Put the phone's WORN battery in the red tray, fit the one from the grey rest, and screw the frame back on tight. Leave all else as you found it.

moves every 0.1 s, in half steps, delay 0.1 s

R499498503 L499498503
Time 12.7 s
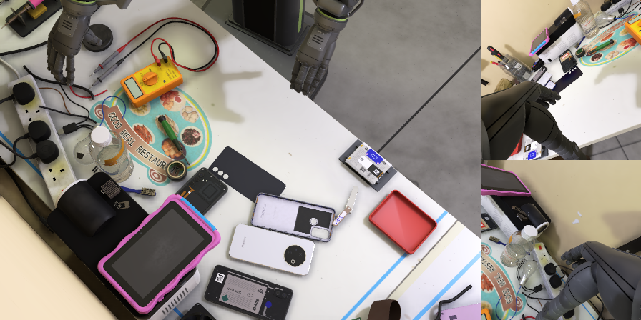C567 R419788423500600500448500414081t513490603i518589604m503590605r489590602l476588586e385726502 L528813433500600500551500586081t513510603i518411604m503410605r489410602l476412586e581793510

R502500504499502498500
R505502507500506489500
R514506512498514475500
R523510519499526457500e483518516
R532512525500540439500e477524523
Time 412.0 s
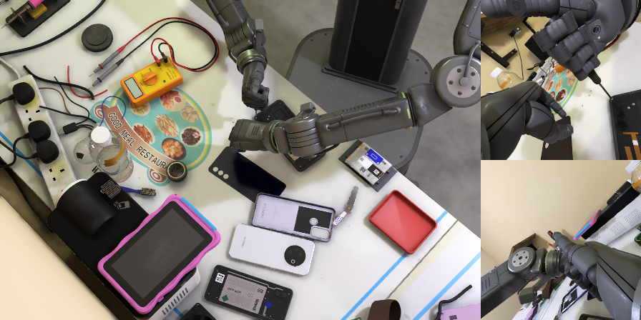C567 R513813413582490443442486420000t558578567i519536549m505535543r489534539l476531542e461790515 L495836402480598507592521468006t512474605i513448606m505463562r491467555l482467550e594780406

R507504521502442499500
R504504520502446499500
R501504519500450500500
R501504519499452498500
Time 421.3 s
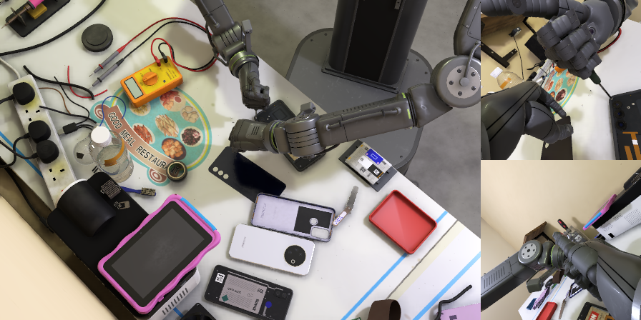C567 R514813415590491458457487411000t558578567i519536549m505535543r489534539l476531541e457785510 L495836402480598507592521468006t512474605i513448606m505463562r491467555l482467550e594780406

R502504521499450498500
R501504519499452498500
R500504520502452499500
R499504518502452499500
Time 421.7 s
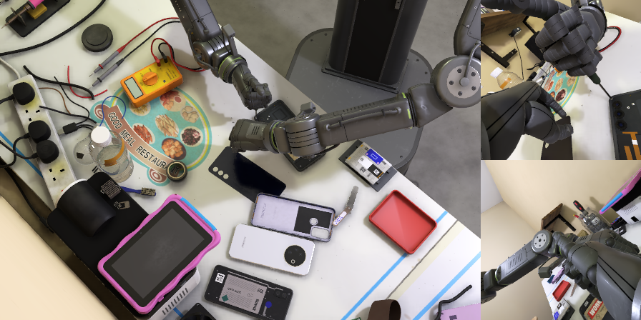C567 R515813419598491485484487402000t558578567i519536549m505535543r489534539l476531541e453780503 L495836402480598507592521468006t512474605i513448606m505463562r491467555l482467550e594780406

R499504518502452499500
R497504519502450499500
R496506517500452500500
R494506518502452499500
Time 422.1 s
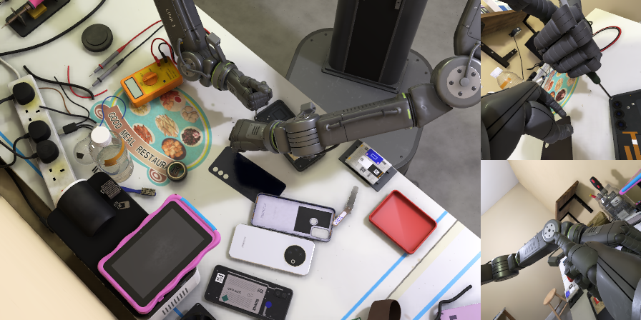C567 R514813423599491513512487402000t558578567i519536549m505535543r489534539l476531542e452777495 L495836402480598507592521468006t512474605i513448606m505463562r491467555l482467550e594780406

R495504515502458499500
R495504513502464499500
R497500508501476497500
R500496506
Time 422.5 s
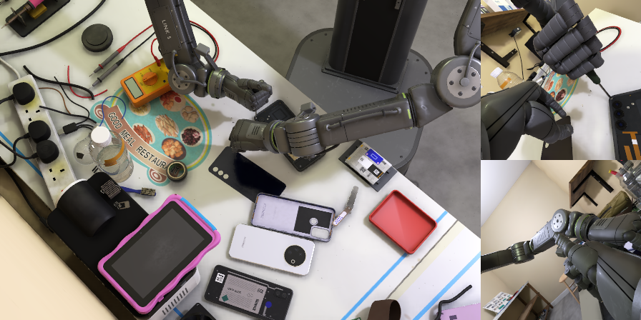C567 R513813425594492533532487406000t558578567i520536549m505535543r489534539l476531542e453777489 L495836402480598507592521468006t512474605i513448606m505463562r491467555l482467550e594780406

R502492504
R503490503
hold
R503494501
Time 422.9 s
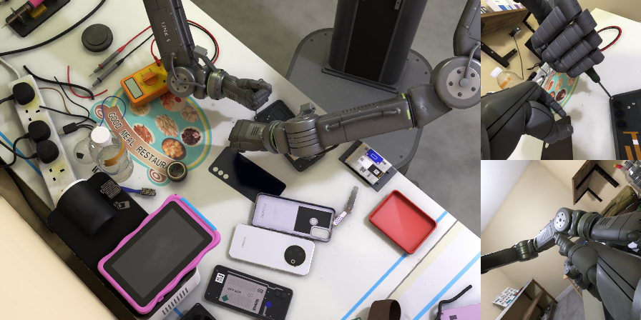C567 R513812426593490535534487407000t558578567i519536549m505535543r489534539l476531542e453777489 L495836402480598507592521468006t512474605i513448606m505463562r491467555l482467550e594780406

hold
hold
hold
hold
R508496488500542500500
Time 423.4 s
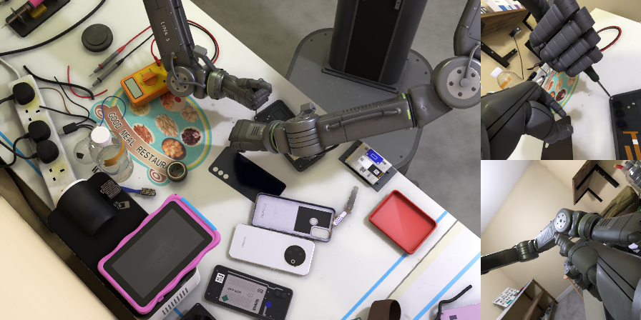C567 R513812425593490535534487407000t558578567i519536549m505535543r489534539l476531542e453777489 L495836402480598507592521468006t512474605i513448606m505463562r491467555l482467550e594780406

R513494473498586501500
R511494463500618500500
R503496460500628500500e526548613
R496502460504628500500
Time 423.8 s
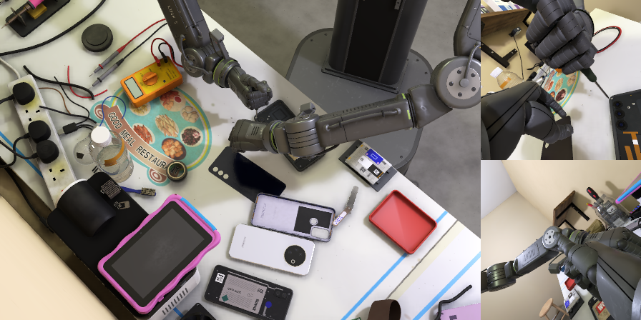C567 R514811418597489479477485404000t558578567i519536549m505535543r489534539l476531542e453780505 L495836402480598507592521468006t512474605i513448606m505463562r491467555l482467550e594780406

R490504461504628500500
R480506467504628500500
R469504472504630498500e683642569
R458506478506632498500e703628528
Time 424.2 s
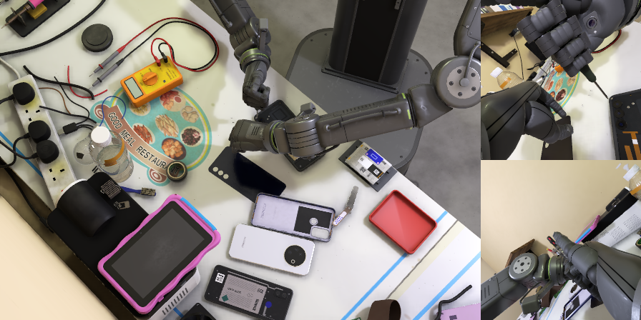C567 R510810409557488419418485445000t558578567i519536549m505535543r489534539l476531542e474801520 L495836402480598507592521468006t512474605i513448606m505463562r491467555l482467550e594780406

R456508484506634498500e710608483
R455510491506634498500
R460508497503626497500
R474506500503590497500
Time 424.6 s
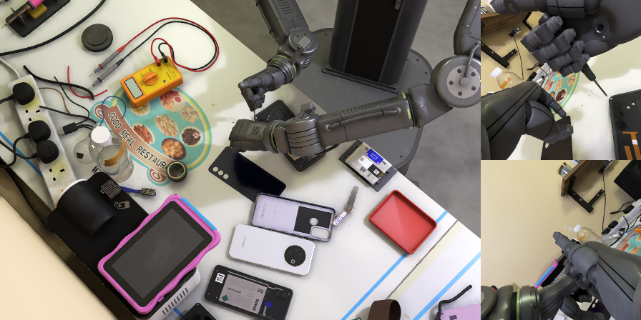C567 R500812406484489402402487517000t558578567i519536549m505535543r489534539l476531542e508817515 L495836402480598507592521468006t512474605i513448606m505463562r491467555l482467550e594780406

R490504502501548497500
R499504503
R499504503500506500500
R499504503
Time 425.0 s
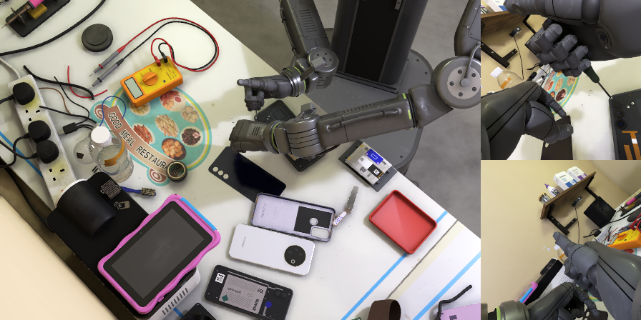C567 R498813406464490407408487537000t558578567i519536549m505535543r489534539l476531542e517819509 L495836402480598507592521468006t512474605i513448606m505463562r491467555l482467550e594780406

hold
R501502502
hold
hold
hold
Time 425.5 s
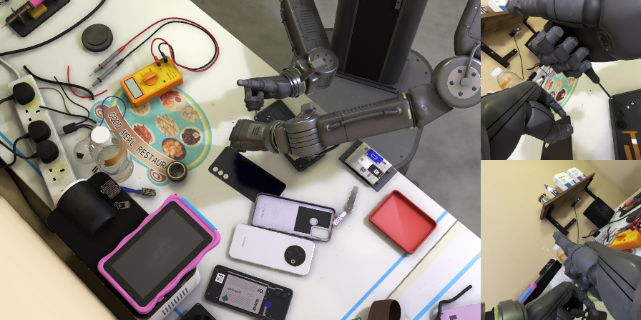C567 R498813406464491407408487537000t558578567i519536549m505535543r489534539l476531542e517819509 L495836402480598507592521468006t512474605i513448606m505463562r491467555l482467550e594780406

hold
R501504502
R502506504498498501500
R505506502498490501500
R508506503498480501500
R512504502500470500500
R514504503500462500500
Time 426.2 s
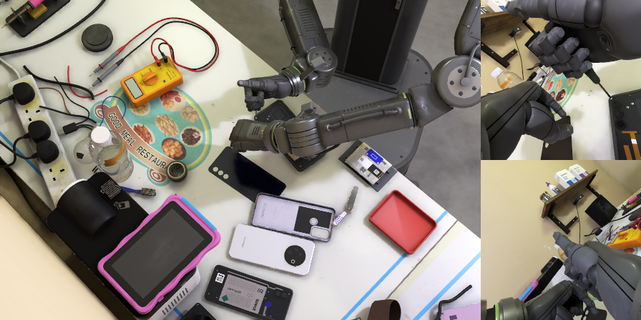C567 R499813406470491405406487531000t558578567i519536549m505535543r489534539l476531542e514818512 L495836402480598507592521468006t512474605i513448606m505463562r491467555l482467550e594780406

R519504503497452499500
R521504504497444499500e410476538
R523504508498434501500
R526504511498428501500
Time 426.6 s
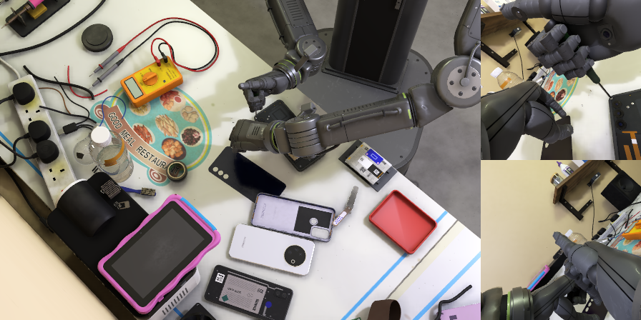C567 R502813406498491400401487503000t558578567i519536549m505535543r489534539l476531542e500815518 L495836402480598507592521468006t512474605i513448606m505463562r491467555l482467550e594780406

R528504514500422500500
R527504517499418498500
R526504520499414498500
R525504522499414498500
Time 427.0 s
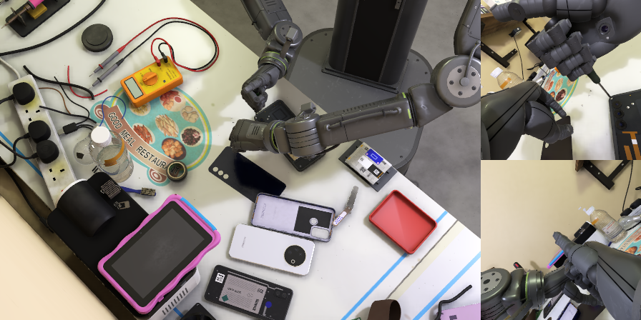C567 R508813408542490410409487460000t558578567i519536549m505535543r489534539l476531542e479804522 L495836402480598507592521468006t512474605i513448606m505463562r491467555l482467550e594780406

R521504524500416500500
R517504525500420500500
R512506523502428499500
R509506522502434499500
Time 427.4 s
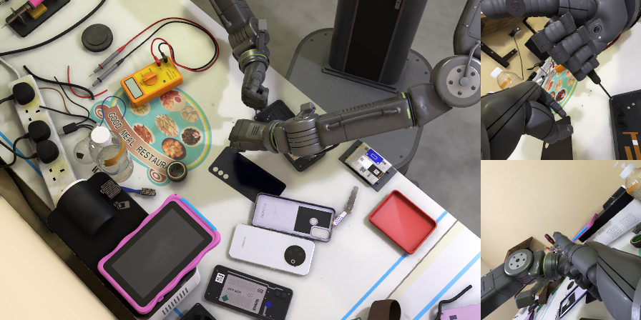C567 R513813412579490439438486422000t558578567i519536549m505535543r489534538l476531541e461790515 L495836402480598507592521468006t512474605i513448606m505463562r491467555l482467550e594780406

R507506521502442499500
R504504520500448500500
R501504519500450500500
R501504519499452498500
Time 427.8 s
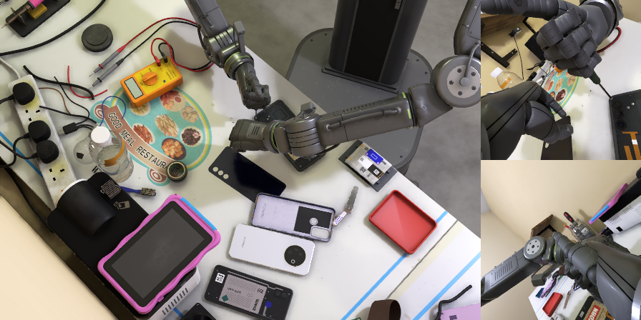C567 R514813416594491468467487407000t558578567i520536549m505535543r489534539l476531541e454782506 L495836402480598507592521468006t512474605i513448606m505463562r491467555l482467550e594780406

R501504519501452497500
R500504520502452499500
R499506518502450499500
R497506519500450500500
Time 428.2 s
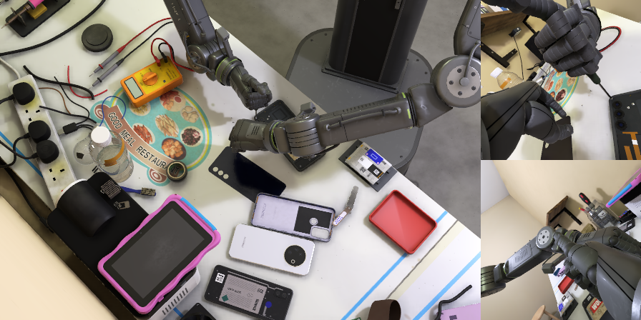C567 R515813420599491495494487401000t558578567i519536549m505535543r489534539l476531541e452778499 L495836402480598507592521468006t512474605i513448606m505463562r491467555l482467550e594780406

R496504517502452499500
R494504516502454499500
R495504513502458499500
R496504512502464499500
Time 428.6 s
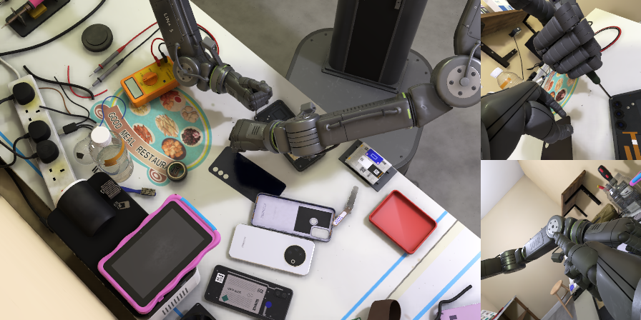C567 R514813424597491522521487403000t558578567i520536549m505535543r489534539l476531542e452777491 L495836402480598507592521468006t512474605i513448606m505463562r491467555l482467550e594780406

R498500510502476499500
R500496506
R502492504
R502490504
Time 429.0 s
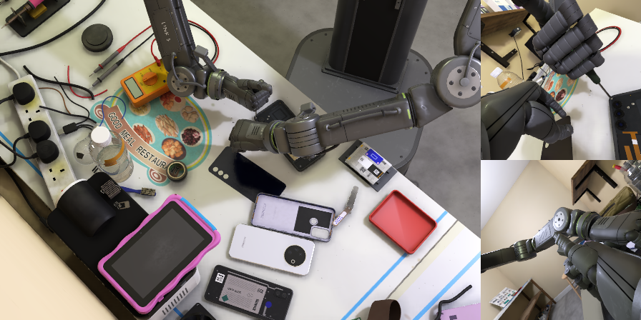C567 R513813425593491535534488407000t558578567i519536549m505535543r489534539l476531542e453777489 L495836402480598507592521468006t512474605i513448606m505463562r491467555l482467550e594780406

hold
R503494501
hold
hold
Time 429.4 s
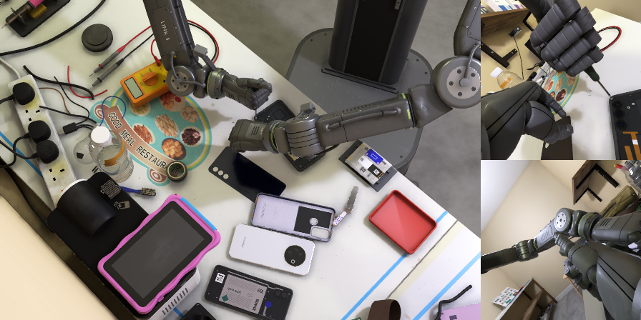C567 R513812426593491535534488407000t558578567i519536549m505535543r489534539l476531542e452776489 L495836402480598507592521468006t512474605i513448606m505463562r491467555l482467550e594780406

hold
hold
R508496488497542499500
R512494471497586499500
R511494463499618498500
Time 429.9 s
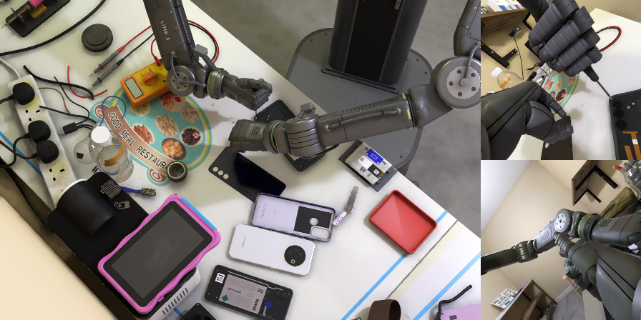C567 R514812424597490524522486403000t558578567i519536549m505535543r489534539l476531542e452777495 L495836401480598507592521468006t512474605i513448606m505463562r491467555l482467550e594780406

R503498462502628499500e526548613
R496502460504628500500e560582612
R490504461504628500500e603616606
R479504465504628500500e647638597
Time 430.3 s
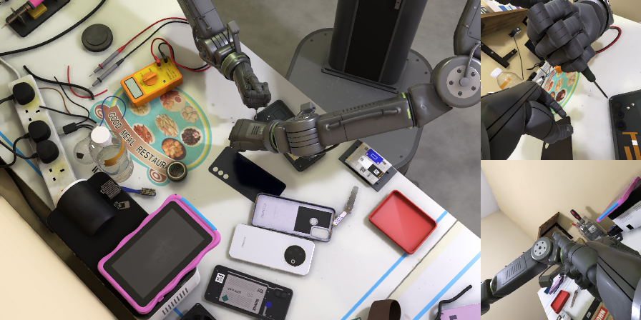C567 R514810414587488453451485414000t558578567i519536549m505535543r489534539l476531542e460789513 L495836402480598507592521468006t512474605i513448606m505463562r491467555l482467550e594780406

R469504472504630500500e683640569
R458506478506632500500e703628530
R456508484506634498500e713610485
R455510491505634496500e709586445
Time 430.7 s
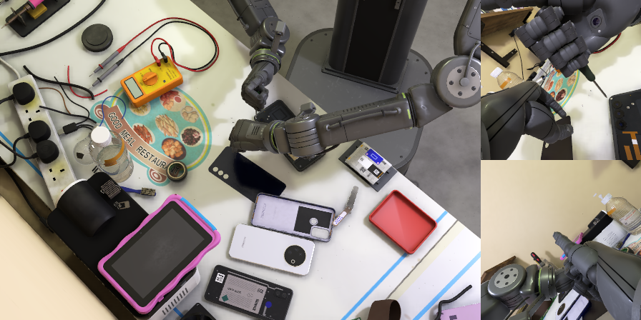C567 R507811407532489406406486470000t558578567i519536549m505535543r489534539l476531542e491811521 L495836402480598507592521468006t512474605i513448606m505463562r491467555l482467550e594780406

R460508497503626497500
R475506502501590497500
R490504502
R497504503502518499500
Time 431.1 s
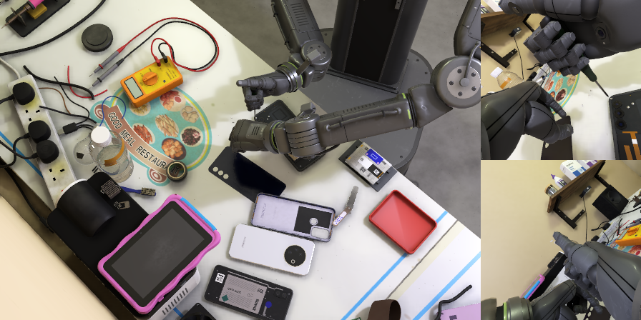C567 R498812406468490406406487533000t558578567i519536549m505535543r489534539l476531542e516818509 L495836401480598507592521468006t512474605i513448606m505463562r491467555l482467550e594780406

hold
R499502503500502500500
R501504502
hold
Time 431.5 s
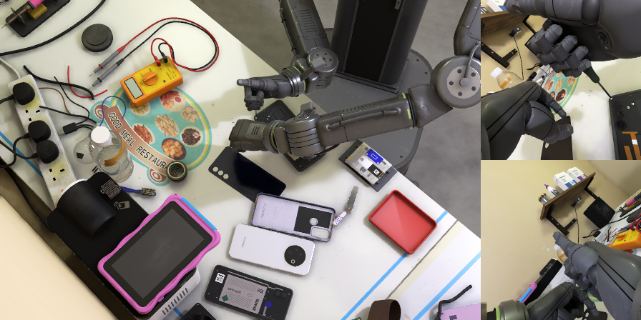C567 R498813406464490407408487537000t558578567i519536549m505535543r489534539l476531542e517819509 L495836402480598507592521468006t512474605i513448606m505463562r491467555l482467550e594780406

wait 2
R503502501
R503504501
R507504501500492500500
R509504501500482500500
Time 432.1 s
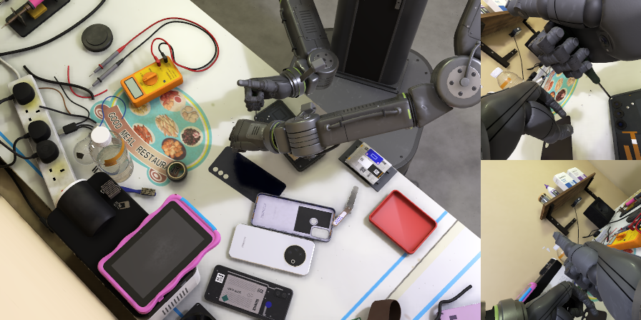C567 R498813406465491407408487536000t558578567i519536549m505535543r489534539l476531542e516819509 L495836402480598507592521468006t512474605i513448606m505463562r491467555l482467550e594780406

R512504502497470499500
R514504503497460499500
R519504505497452499500
R521504504497444499500
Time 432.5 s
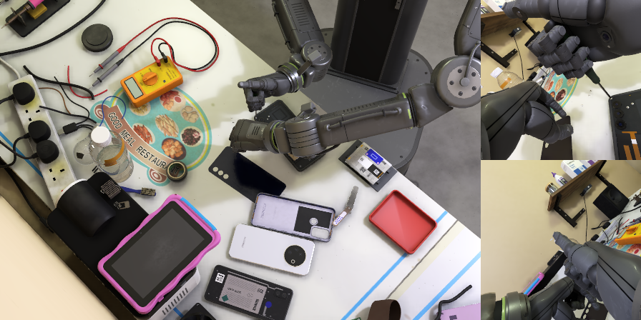C567 R501813406485491402402487516000t558578567i519536549m505535543r489534539l476531542e509817515 L495836402480598507592521468006t512474605i513448606m505463562r491467555l482467550e594780406

R525504507497434499500
R526504511499426498500e379456533
R528504514500422500500e367442523
R527504517498418501500
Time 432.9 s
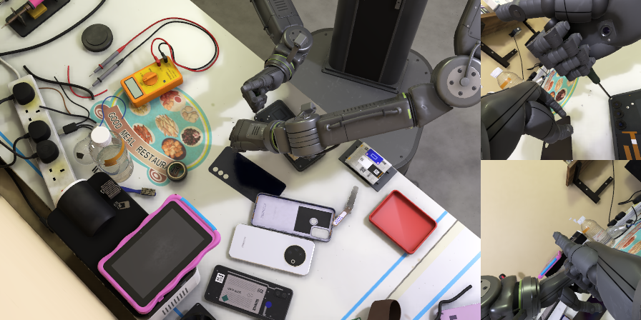C567 R506813407525491404404487476000t558578567i519536549m505535543r489534539l476531542e490811521 L495836402480598507592521468006t512474605i513448606m505463562r491467555l482467550e594780406

R526504520497416499500
R525504522499416498500
R521504524502418499500
R516504523502420499500
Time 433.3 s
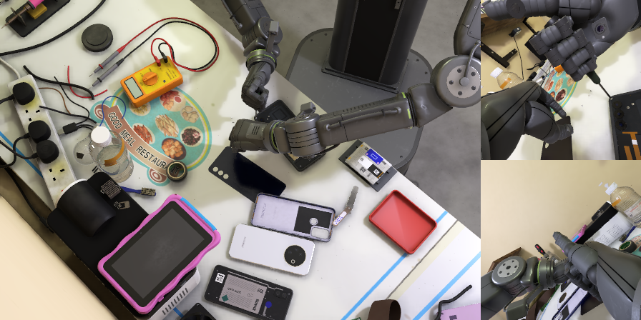C567 R512813411567490427426486434000t558578567i519536549m505535543r489534539l476531541e469797519 L495836402480598507592521468006t512474605i513448606m505463562r491467555l482467550e594780406

R512504523502426499500
R509504522502434499500
R507504521502442499500l500501499
R504504520500448500500
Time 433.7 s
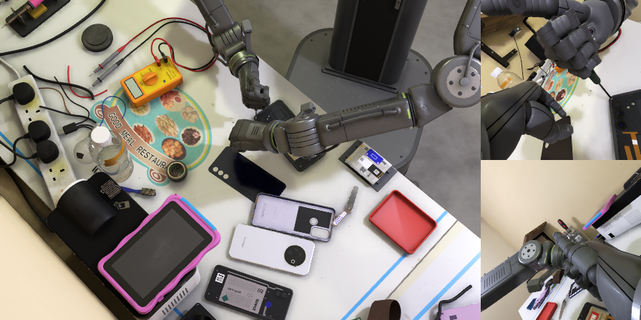C567 R514813415590491458457487411000t558578567i519536549m505535543r489534539l476531541e456785510 L495836402480598507592521468006t512474605i513448606m505463562r491467555l482467550e594780406

R502504521499450498500
R501504519499452498500
R501504519502452499500
R499504518502452499500
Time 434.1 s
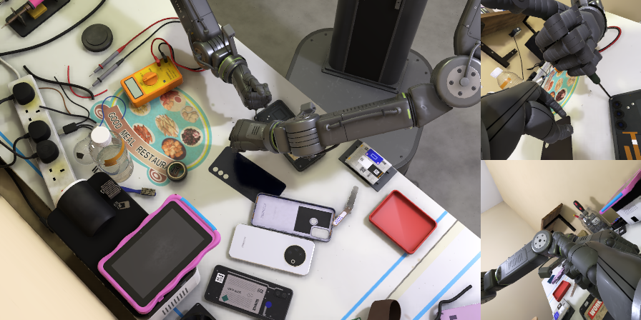C567 R515813419598491485484486402000t558578567i520536549m505535543r489534539l476531541e453780503 L495836402480598507592521468006t512474605i513448606m505463562r491467555l482467550e594780406

R499504518502452499500
R497504519502452499500
R496504517500452500500
R494506518502452499500
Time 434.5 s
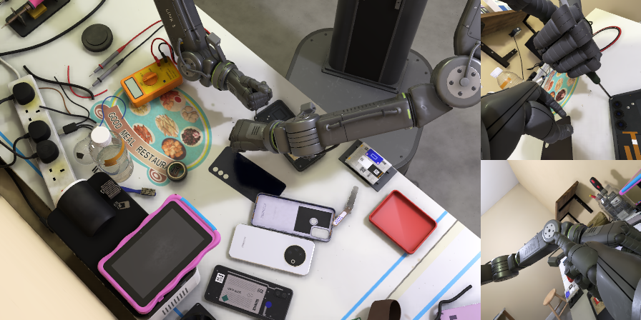C567 R514813422599491512511487401000t558578567i520536549m505535543r489534539l476531541e452777495 L495836402480598507592521468006t512474605i513448606m505463562r491467555l482467550e594780406

R495504515502456499500
R495504513502464499500
R497500508502476499500
R500496506
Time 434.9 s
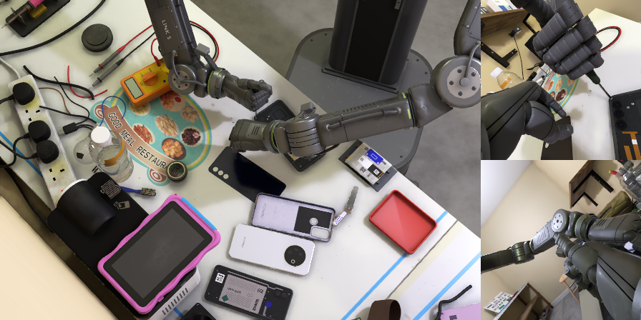C567 R513813425594491533532487406000t558578567i520536549m505535543r489534539l476531541e453777489 L495836402480598507592521468006t512474605i513448606m505463562r491467555l482467550e594780406

R502492504
R502490504
R503490501
hold
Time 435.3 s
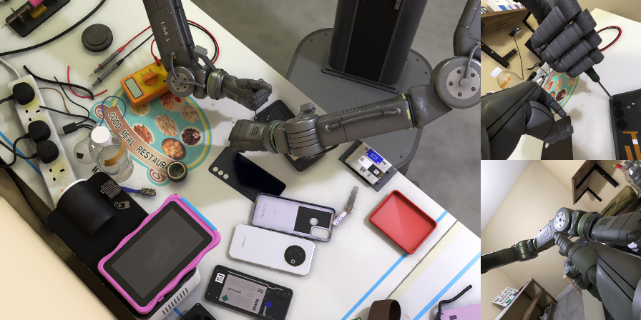C567 R513812426593491535534488407000t558578567i519536549m505535543r489534539l476531541e452776489 L495836402480598507592521468006t512474605i513448606m505463562r491467555l482467550e594780406

hold
hold
R507496486497542499500
R512494471497586499500
